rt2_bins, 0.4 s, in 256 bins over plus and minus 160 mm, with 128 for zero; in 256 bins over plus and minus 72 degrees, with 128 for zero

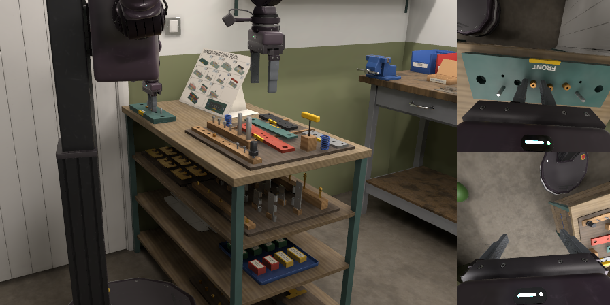R 339 -369 1156, 0 0 -100, 0 100 0, 110. L 198 671 854, 0 0 -100, -25 97 0, 26. Base. Camera -51 -1410 1361, 27 91 -33, 96 -28 1

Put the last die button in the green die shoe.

0 128 128 128 128 128 128 0 129 126 141 128 128 128 196 128 128 128
